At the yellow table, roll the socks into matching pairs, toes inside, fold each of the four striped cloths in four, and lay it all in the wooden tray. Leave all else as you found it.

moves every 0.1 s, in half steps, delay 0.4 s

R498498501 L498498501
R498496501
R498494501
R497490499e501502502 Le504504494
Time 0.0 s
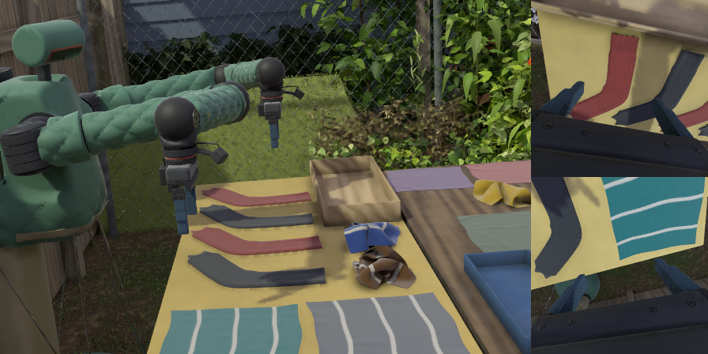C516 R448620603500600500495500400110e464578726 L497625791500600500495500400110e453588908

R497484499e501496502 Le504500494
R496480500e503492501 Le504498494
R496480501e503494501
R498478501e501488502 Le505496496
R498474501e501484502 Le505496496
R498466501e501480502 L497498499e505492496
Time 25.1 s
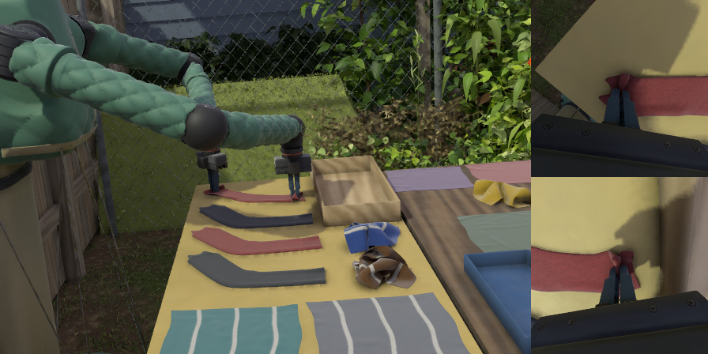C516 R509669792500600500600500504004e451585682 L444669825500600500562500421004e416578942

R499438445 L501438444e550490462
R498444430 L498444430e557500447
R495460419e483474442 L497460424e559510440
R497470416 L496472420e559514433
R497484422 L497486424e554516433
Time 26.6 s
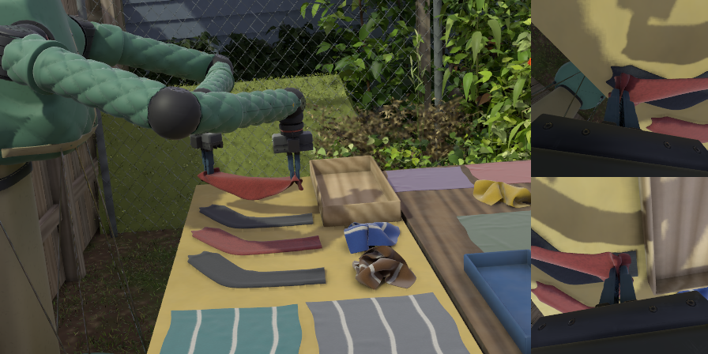C516 R508643747500600500600500503004e438568643 L444643781500600501561501421004e448579905

R496498420 L495498419e523514417
R495496423 L498496420e519512418
R494496421 L496498420e516512417
R494496426 L497498424e513508420
R493498428 L497500424
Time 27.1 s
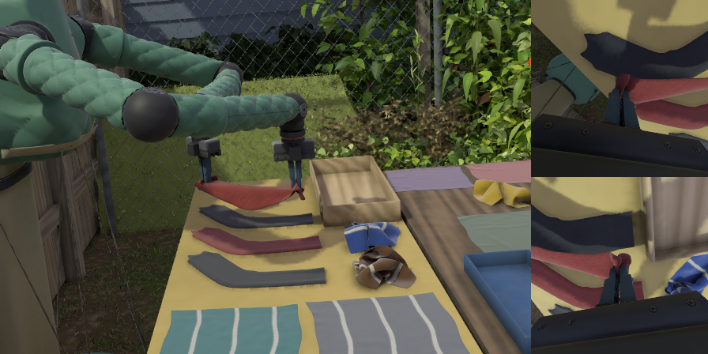C516 R508643726500600500600500503004e427566629 L444643760500600501561501421004e456584882

R488506432 L498508426
R481518432498502501500 L498518426
R476528434 L499528428497502499500e498518426
R473532440500502500500 L498532432e495518429
R476528453 L497528446e494516443
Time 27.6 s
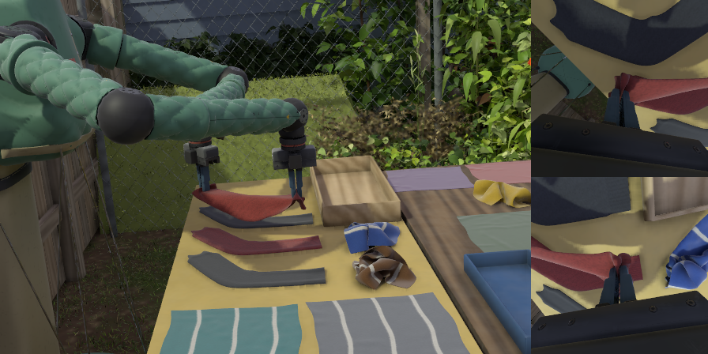C516 R507643704500600500600500503004e416563618 L444643737500600501561501421004e461586861

R483516470 L498518465
R491506488 L499508485
R496500500 L499502498500502500500
hold
L497496503500500500500
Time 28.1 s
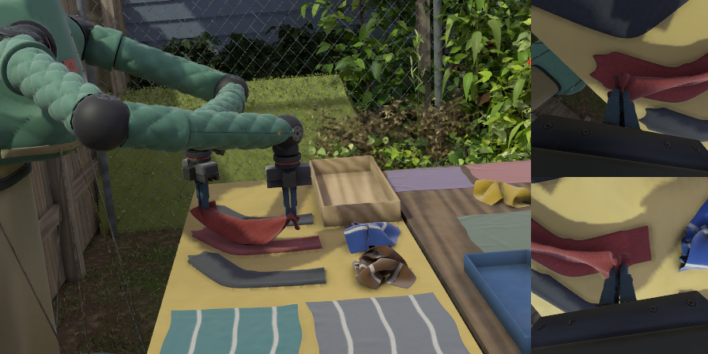C516 R502650687500600500600500502004e406564611 L445650718500600501561501421004e461590843

hold
L498498501
L498498501
hold
R500496504 L498496505
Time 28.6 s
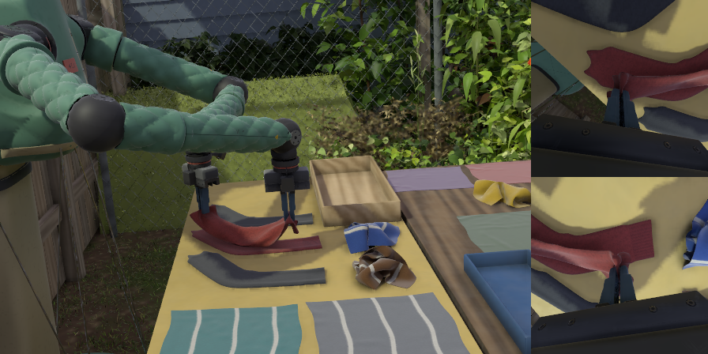C516 R501651685500600500600500502004e405564610 L445652716500600501560501420004e460591841

R500496506
L500498504
R497496503
hold
hold
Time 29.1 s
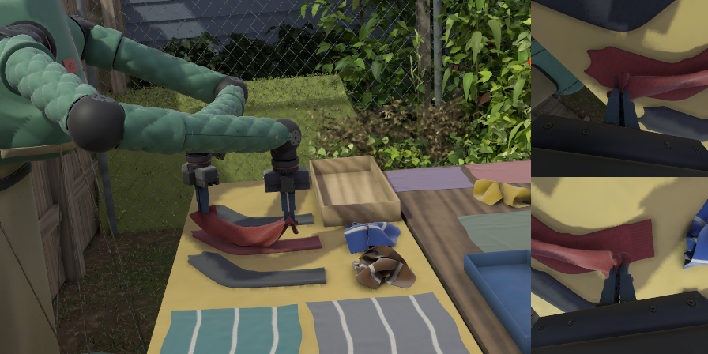C516 R501651685500600500600500502004e405564610 L445652716500600501560501420004e460591841

hold
R493490492 L491490493
R486486480 L485486482
R481484471 L481484473
R478488470 L480488469
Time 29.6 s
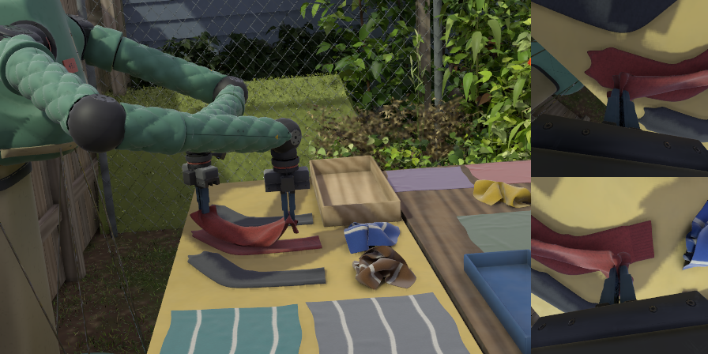C516 R501651686500600500600500502004e405564610 L445652716500600501560501420004e460591841

R482496475 L484496474
R488508485 L490508485
R495522493 L495522493
R500530500 L499532503
R507526512e523514517 L502528516e497510510
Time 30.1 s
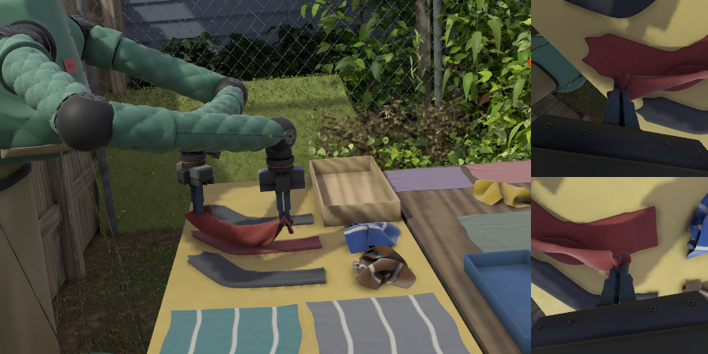C516 R498649679500600500600500502004e400562606 L441650710500600501560501420004e460591835

R512518526 L507518530
R518512536 L510512539
R521512539 L512514545
R525514538 L512516543
R523516534 L509518537
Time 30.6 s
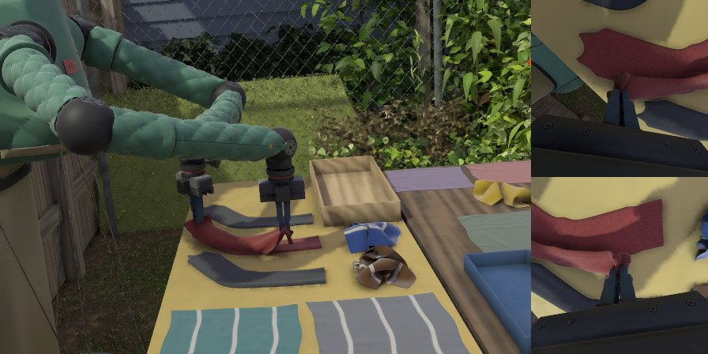C516 R498656679500600500600500502004e400564607 L441656710500600501560501420004e459594834

R521520528 L507522531
R517522522 L509522524e497504516
R506526515499502498500 L509526512e498506505
R495528508 L509528501
R489526504 L507526495
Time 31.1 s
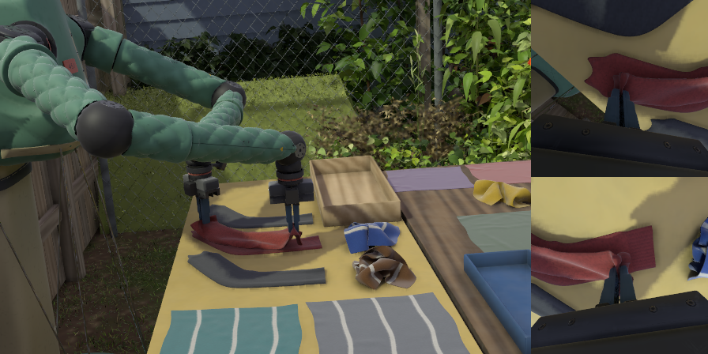C516 R504660688499600500600501502004e408568613 L444661720500600501560501420004e458595844

R488518502 L504518494
L499508498
hold
L499498503
hold
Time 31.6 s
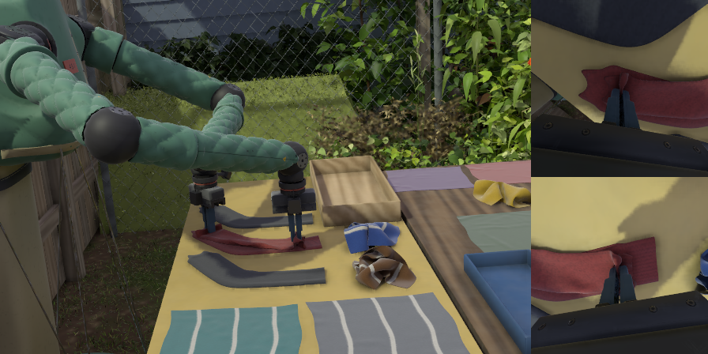C516 R505668691500600500600500501004e410572616 L447668722500600501560501420004e457597846

hold
R498498501
hold
R497500499
hold
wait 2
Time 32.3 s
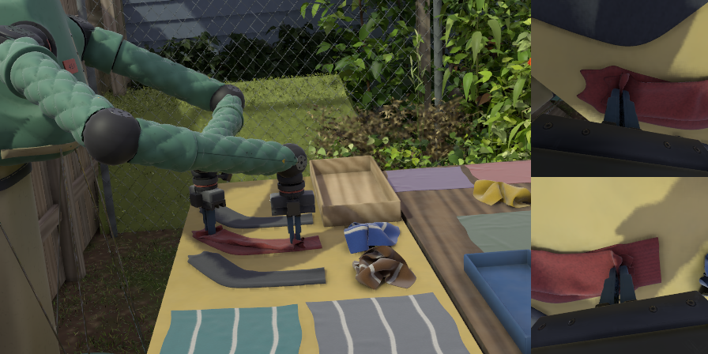C516 R504669691500600500600500501004e410573616 L447669721500600501560501420004e457598846

R501496502500500500540 L497498503500500500540
R510496503500500500540 L492498512500500500540
R518498502500500500540 L485500518500500500540
R522500502500500500536 L484500521500500500524
R520498503 L484498519
R511498502 L490500512
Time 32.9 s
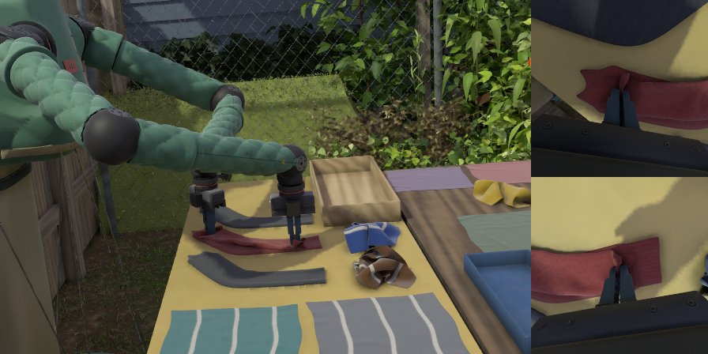C516 R504669690500600500600500501004e410573616 L447669721500600501560501420004e457598846

L496500506
hold
hold
R499478503 L499480503
R499458503 L499460503
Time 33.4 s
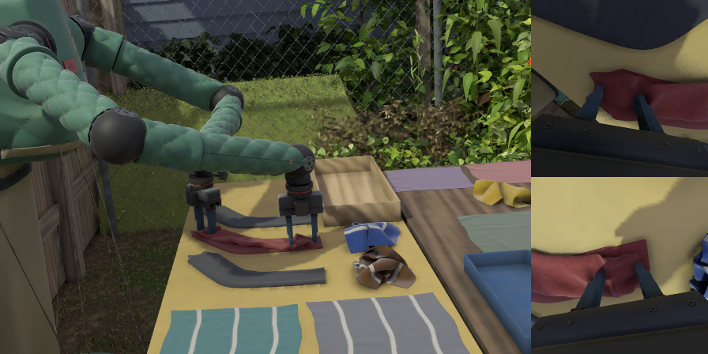C516 R509669690500600500600500501050e413573618 L444670725500600501560501420051e456599849

R499446503 L499448503
R499452503 L496452501e509480497
R499468503 L496468501e507484495
R499486503 L498486501
hold
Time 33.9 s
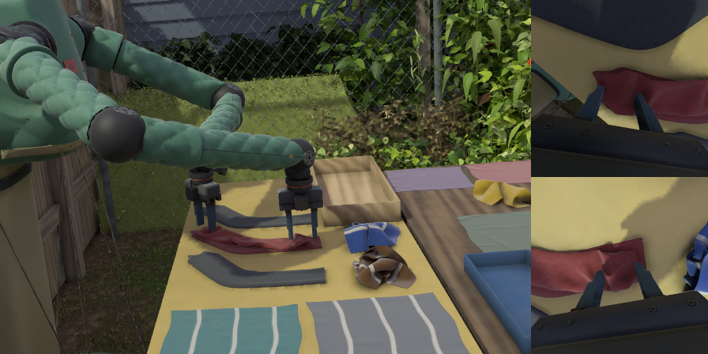C516 R509666690500600500600500501050e412572618 L444666726500600501560501420050e457598850

hold
hold
hold
R497494503
R497494503
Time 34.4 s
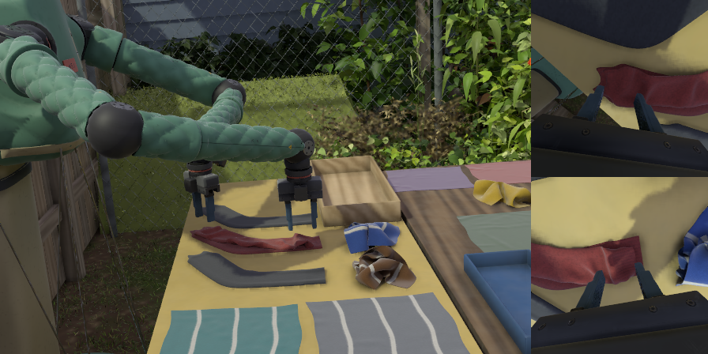C516 R510660690500600500600500501050e412570617 L444660726500600501560501420050e458594850

R497494503
hold
hold
hold
R489490504500502500495 L501486521
R477480506500506500500 L503474542
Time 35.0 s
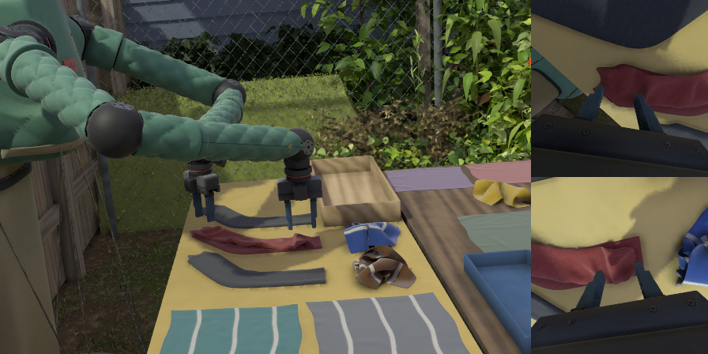C516 R509659691500600500600500501050e412569617 L444660726500600501560501420050e458594850

R464472511498510501500 L506464562
R452468515498514501500 L506458574e504474569
R447470519500514500500e487492488 L510458579e502470574
R444478523500516500500 L511462581e498470575
R441486526500518500500 L510468579
R433494531499524498500 L510474579
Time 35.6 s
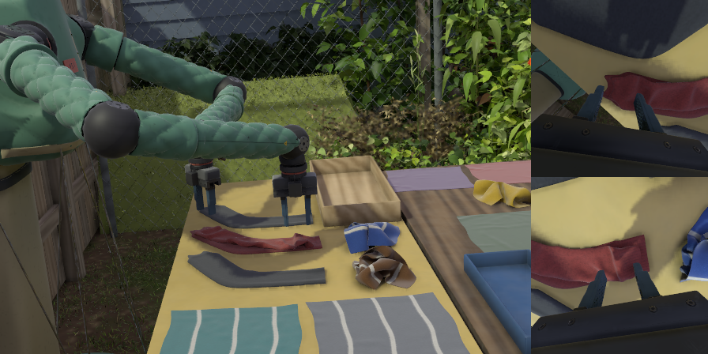C516 R505656692500600500600500497045e410568615 L445656733500600501560501420050e459592858

R425496539499526498500 L511476577
R413500547499528498500 L513476576
R408500556499528498500 L513478574e483474570
R403502561497528499500 L513480574e483472568
R402502564497528499500e503520508 L512480572e478476568
